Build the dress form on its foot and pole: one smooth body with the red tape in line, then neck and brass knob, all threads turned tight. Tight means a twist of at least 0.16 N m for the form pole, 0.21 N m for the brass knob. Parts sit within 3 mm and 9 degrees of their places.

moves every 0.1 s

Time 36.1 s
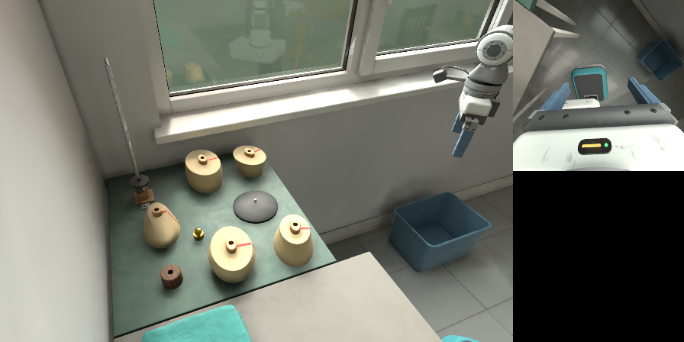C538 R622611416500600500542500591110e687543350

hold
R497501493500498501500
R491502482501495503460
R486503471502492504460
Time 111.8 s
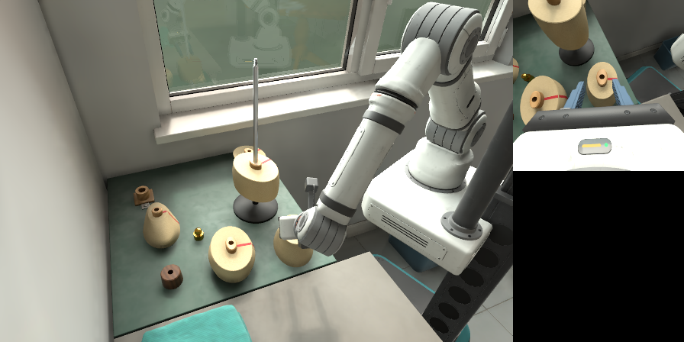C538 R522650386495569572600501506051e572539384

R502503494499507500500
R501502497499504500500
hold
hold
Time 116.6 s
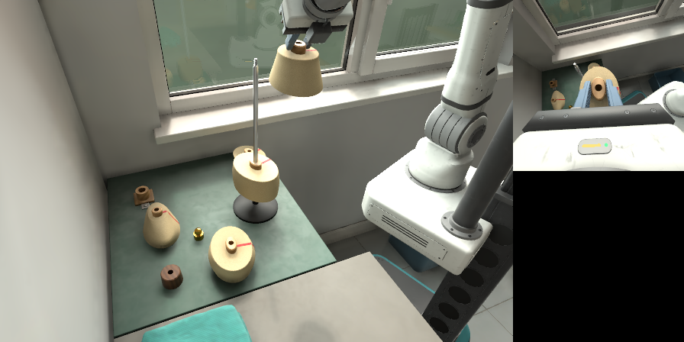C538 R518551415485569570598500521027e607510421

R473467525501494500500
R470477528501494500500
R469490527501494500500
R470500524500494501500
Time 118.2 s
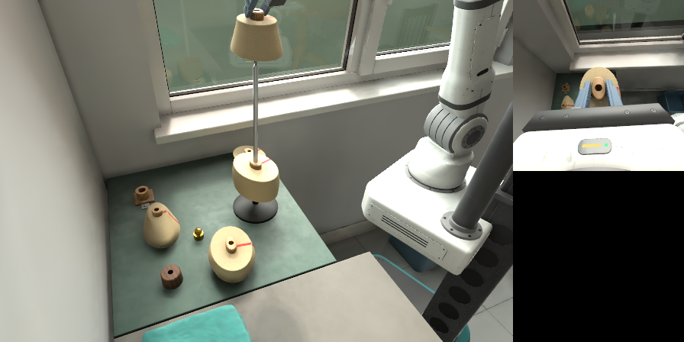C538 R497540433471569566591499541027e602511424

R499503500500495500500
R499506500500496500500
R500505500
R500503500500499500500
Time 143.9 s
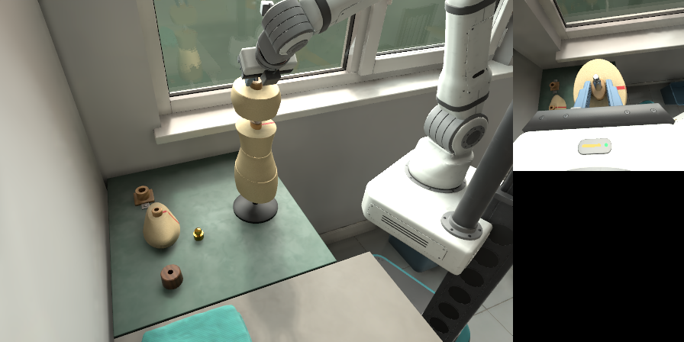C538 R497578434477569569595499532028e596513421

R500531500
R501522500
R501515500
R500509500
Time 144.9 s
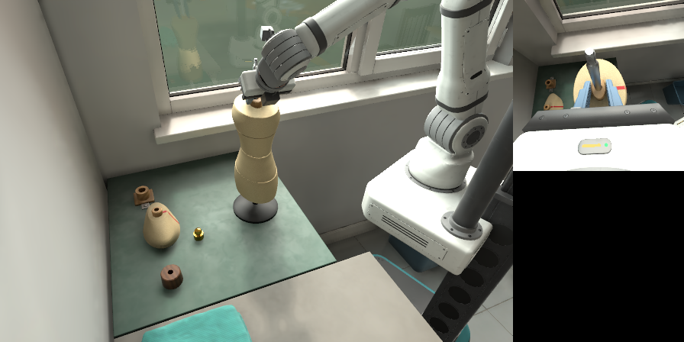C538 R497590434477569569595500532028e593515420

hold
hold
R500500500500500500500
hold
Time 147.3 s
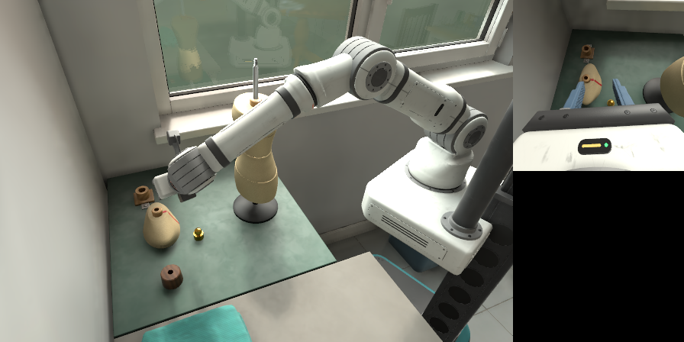C538 R446636401463570561585499552053e547559398

R475539499500496501500
R480532500500496500500
R485522502500497500500
R491514503
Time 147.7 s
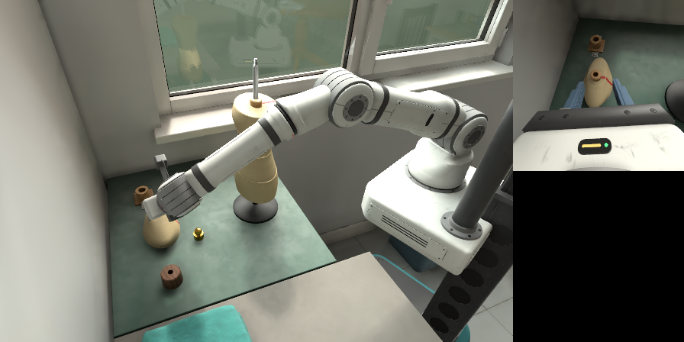C538 R437650402460570560583499556053e540573398

R495507501
hold
hold
hold
hold
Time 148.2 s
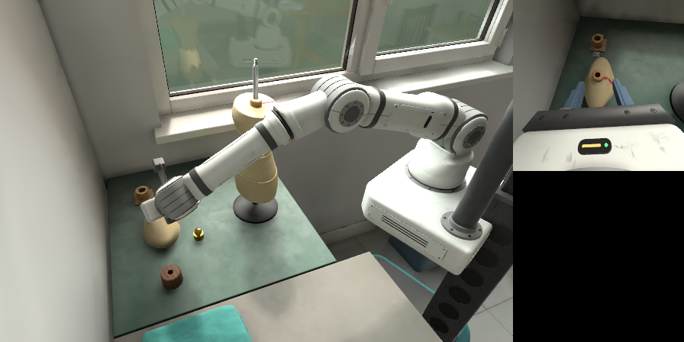C538 R435652402460570559582499557053e539575398

R496505505500499500500
R492511510500499501489
R490516514
R490516515
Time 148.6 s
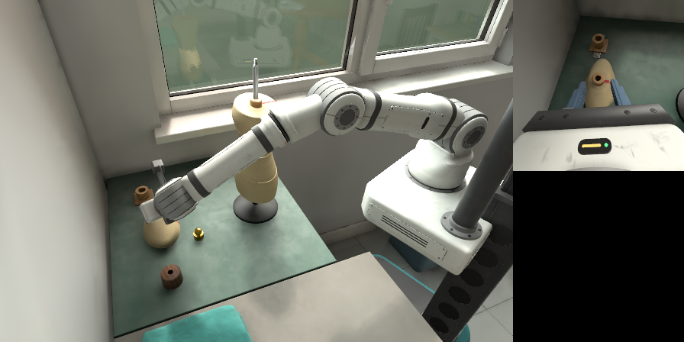C538 R433656405459569559582500557042e537578399

R491514513
R492512511
R495508507
R497505504
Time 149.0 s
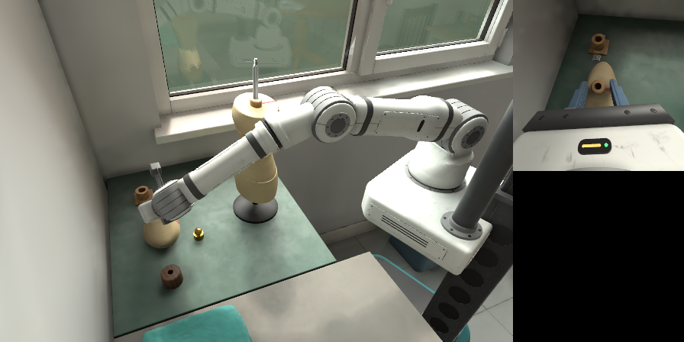C538 R429661410459569559582500557042e535583402

hold
hold
R500500500500500500460
hold
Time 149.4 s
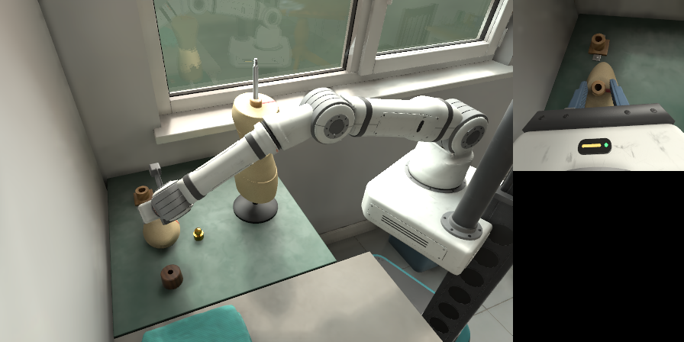C538 R429662411459569559582500557042e535584402

hold
hold
hold
hold
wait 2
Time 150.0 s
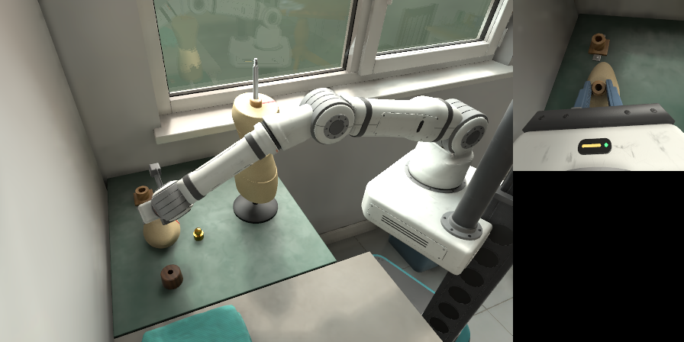C538 R429662411459569559582500557027e535584402

R501489501
R502478501
R504467501
R507461502500501500500
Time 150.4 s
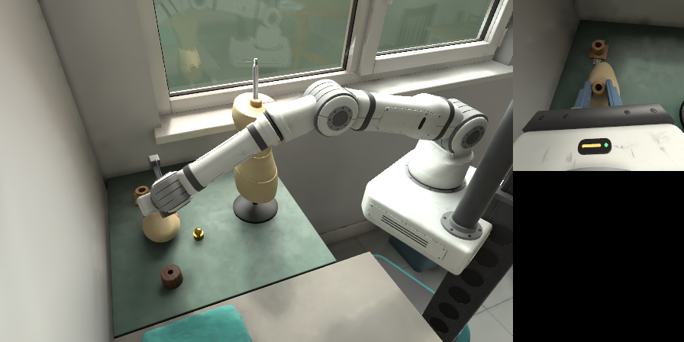C538 R429656411459569559582500558027e536578402

R509454503
R512450504500502500500
R515449505
R517449506501502500500
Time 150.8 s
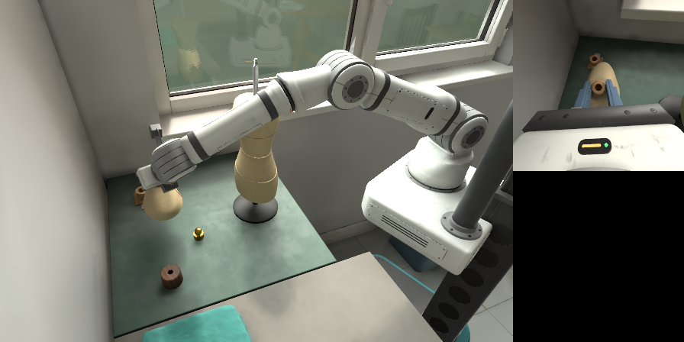C538 R434636412460569560583500556027e542563404

R518448507501502500500
R519449506500502500500
R519449506
R520449507500502500500
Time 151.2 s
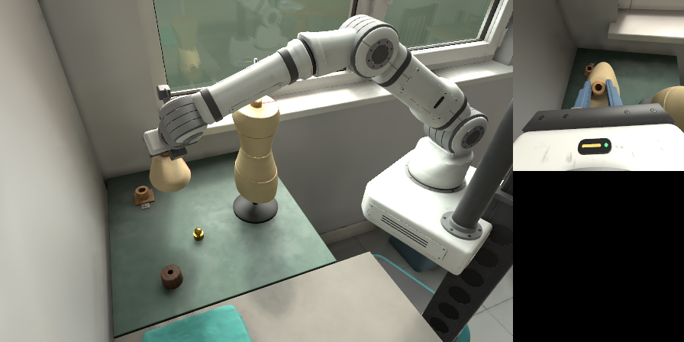C538 R443612415461569561584500554027e551548407

R520450507
R521451507
R522451508
R522450508500501500500
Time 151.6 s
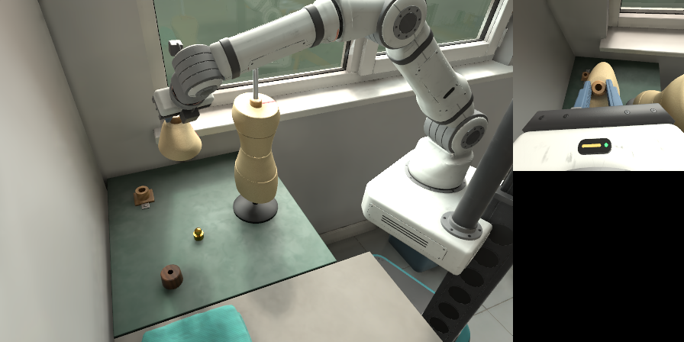C538 R450593418462569561585500553027e562535410

R522451508
R522452507
R523452508501501500500
R524451508
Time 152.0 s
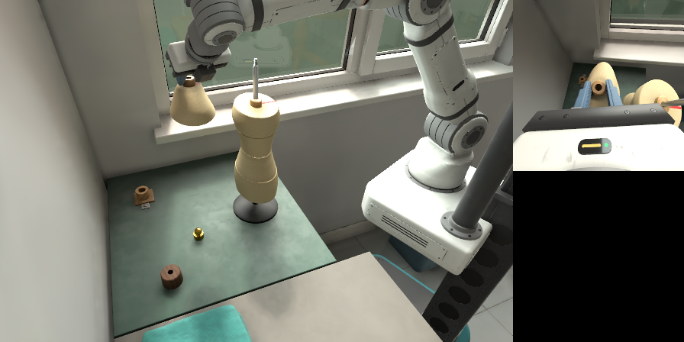C538 R461569421462569562585500552027e572526414

R525452508
R527454509
R529457510
R532461511
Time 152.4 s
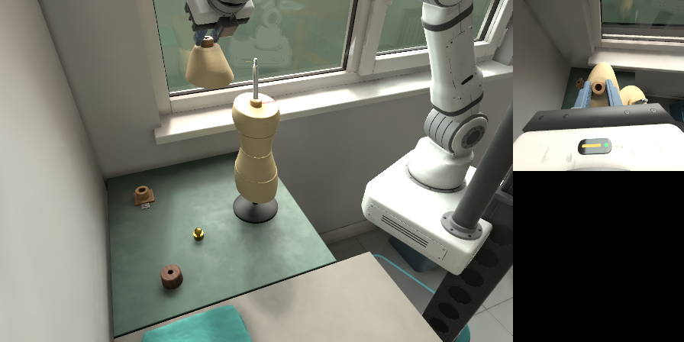C538 R473550425463569562585500552027e583519417

R536469513
R539477514
R537489513500500500500
R533498512
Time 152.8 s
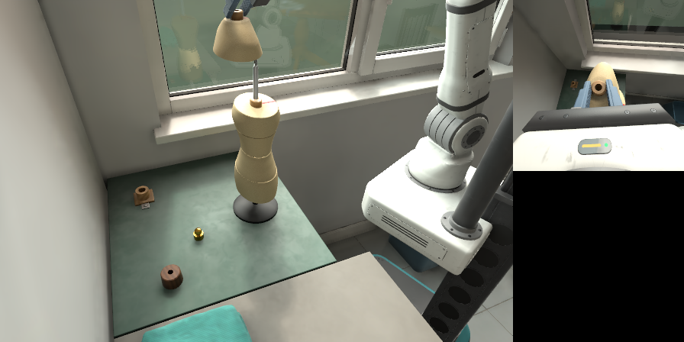C538 R487540430462569562585500552027e598512422

R524504509
R517506506
R509505503
R503503501
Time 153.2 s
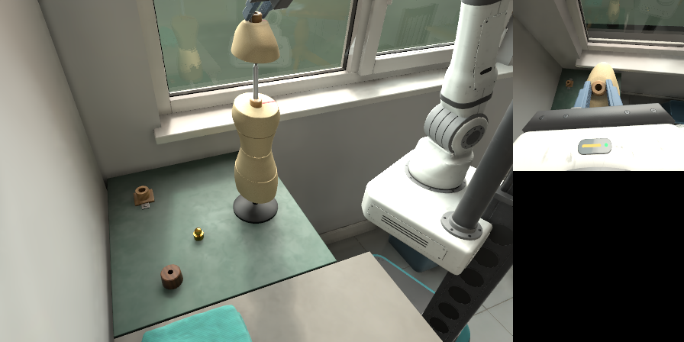C538 R497542433462569562585500552027e607510425

R501501500
R500500500500499500500
hold
hold
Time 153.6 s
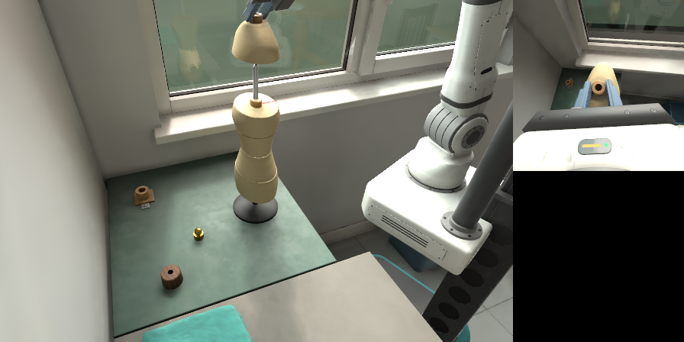C538 R497542433462569562585500553027e607510426

R500508500
R500517500499501500500
R500524500
R500528500
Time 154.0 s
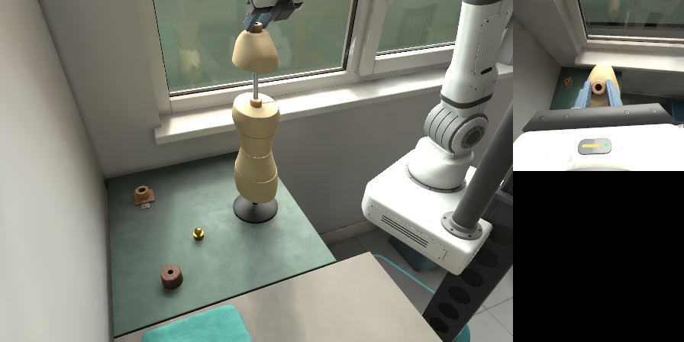C538 R497547433462569562585500552027e607510426

R500534500
R500537500
R500537499
R501534499
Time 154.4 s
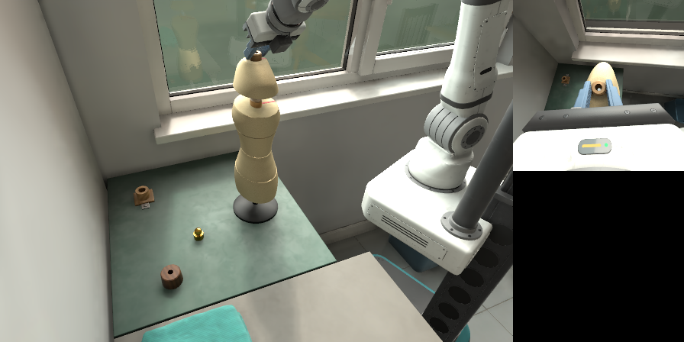C538 R497564433463569562585500552027e606510425

R501527500
R500520500
R500512500
R500507500
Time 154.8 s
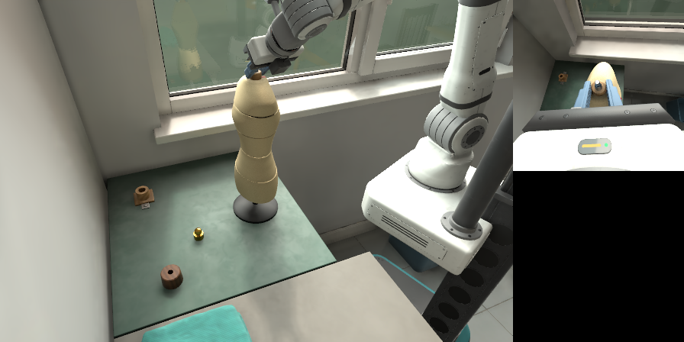C538 R497574433463569562585500552027e605510425

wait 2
R500502500
hold
R500502500500500499516
hold
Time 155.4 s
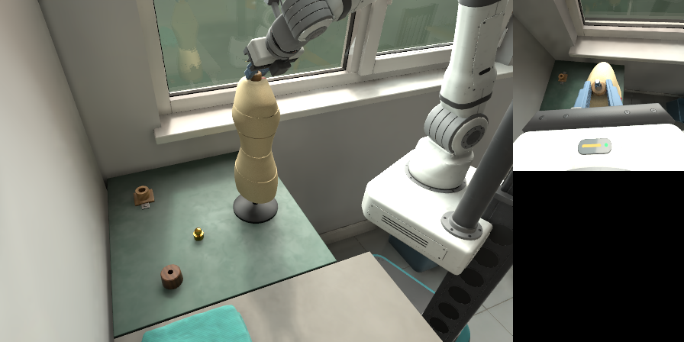C538 R497574433463569562585500552027e605511425

hold
hold
hold
hold
R500499499
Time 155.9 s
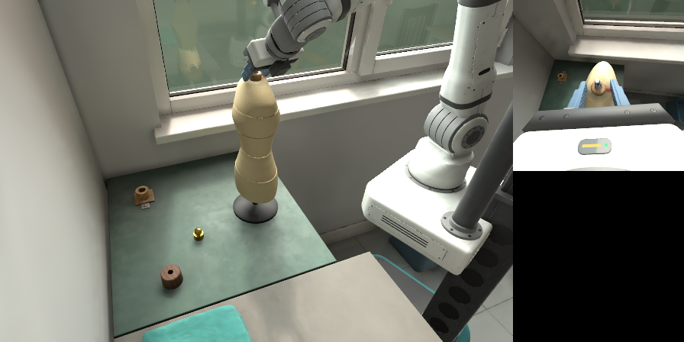C538 R497574433463569562585499552043e604511425

R503494494
R506488487499499500500
R504484479499498500500
R499485472498497499530
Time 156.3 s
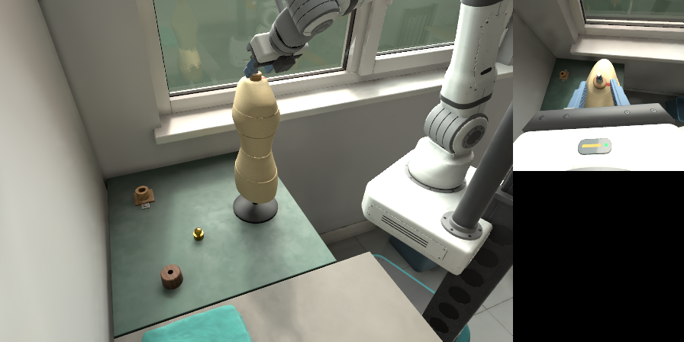C538 R498570428462570561585500553043e606510424

R489491465497495498500
R481497460497494497500
R475507458496493497500
R470517458495492497500
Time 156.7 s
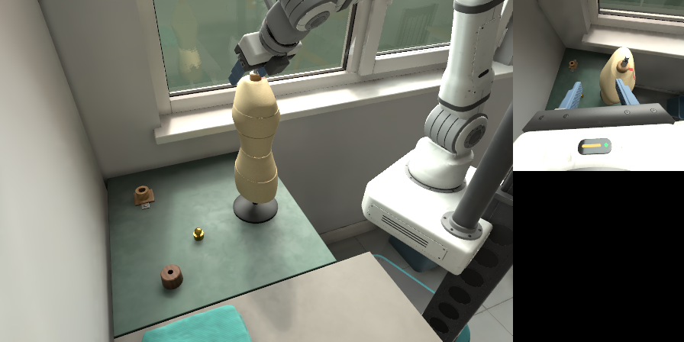C538 R491569412460574554580499560068e598513419

R470527462495491496500
R472534466495492496500
R474541470495492496500
R477546473496492496500
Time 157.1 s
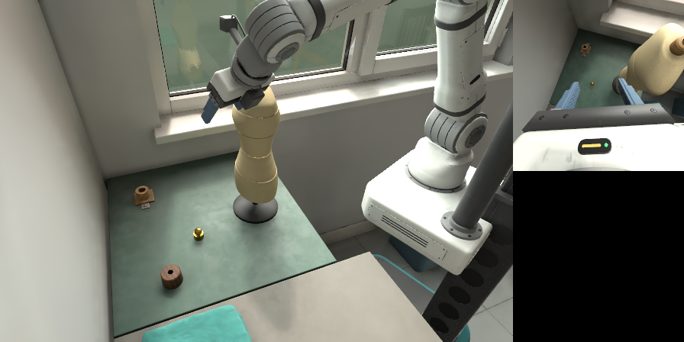C538 R479583397459580543572499569073e585519411

R479548476496493496500
R480549476495493496500
R481549477495493496500
R481550478496493496500
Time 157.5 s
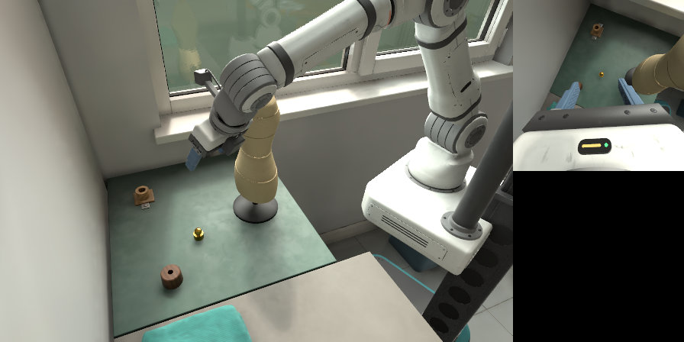C538 R470604386460585534565499576073e573528405

R481550478496493496500
R482551478497493496500
R482550479497493496500
R482550479497493496500
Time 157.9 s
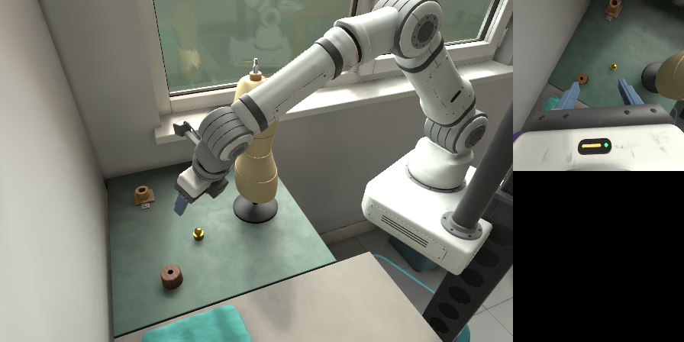C538 R462626377463589526557499582073e561540400

R482550480497493496500
R483551480497494496500
R484548482497494496500
R485545485497494497500
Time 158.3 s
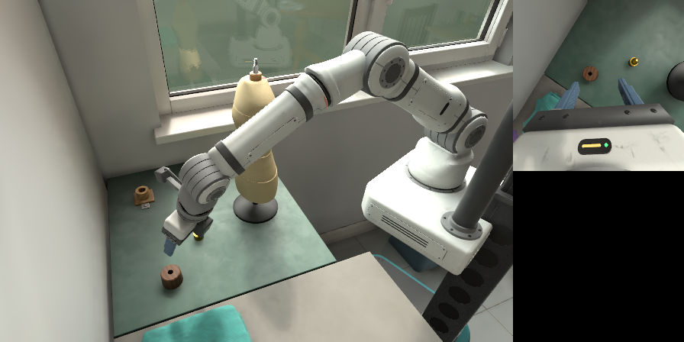C538 R455645370466592520550499587073e550556394

R487537490498495497500
R490529493498496498500
R494518496499497499500
R497510498
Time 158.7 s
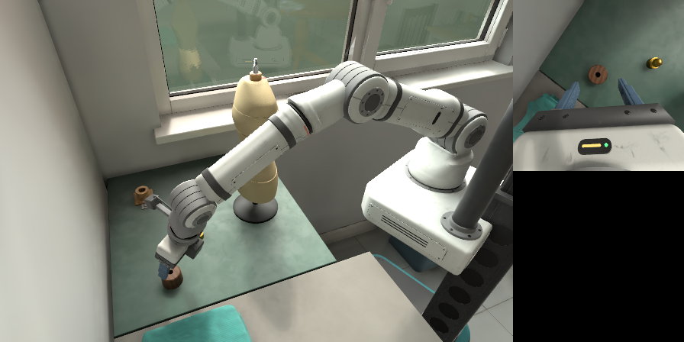C538 R450661365469594515543500590073e545567393

hold
R499501500
hold
hold
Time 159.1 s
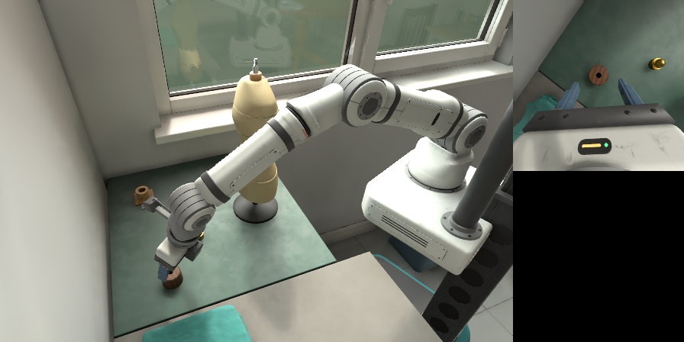C538 R449662365469594515543500590073e544568392

R498507501
R495516503500499499489
R493522504
R493523504
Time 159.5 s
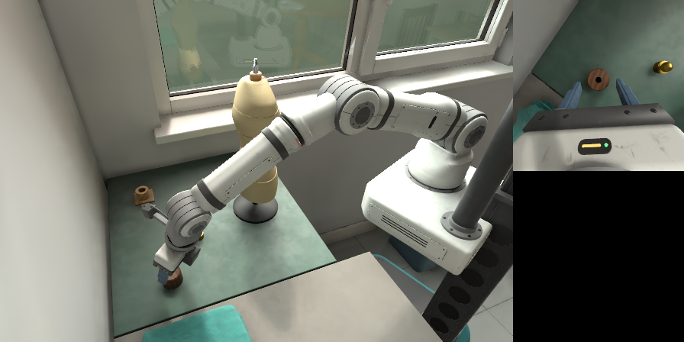C538 R447669366470594515542499591062e542573393

R494520503
R495517502
R496512502
R498507501
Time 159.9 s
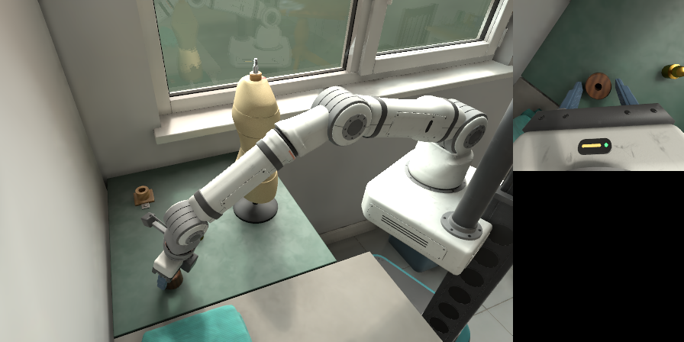C538 R445675368470594515542499591062e540579393

hold
hold
R500499500499500500460
R500499500499500500460
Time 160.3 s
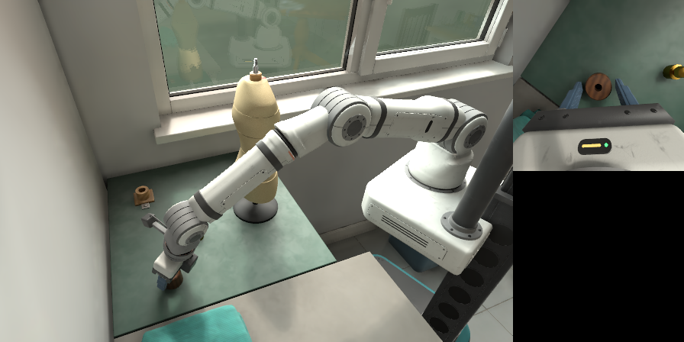C538 R445676367470594514542500591061e539580393

R500500500500500500460
R500500500500500500460
R500500500500500500460
R500500500500500500490
R500500500500500500490
R500500500500500500490
hold
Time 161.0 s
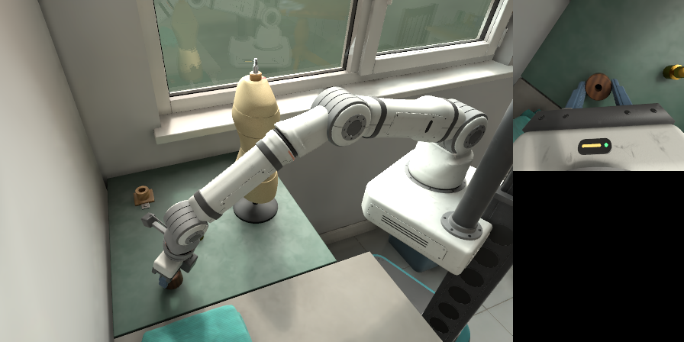C538 R445676367470594514542500591048e539580393

hold
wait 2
R501490501
R502478502
R504466505
